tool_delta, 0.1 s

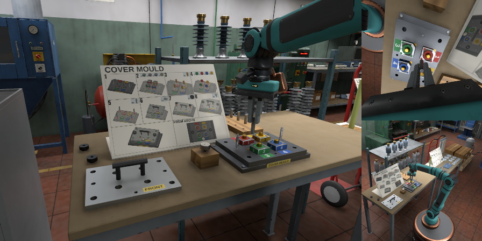R 231 202 673, 0 100 0, -80 0 60, 11. Base. Camera 315, 0 30 95, 100 -1 0

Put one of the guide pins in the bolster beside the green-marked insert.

R558482503499501491489 B500500500
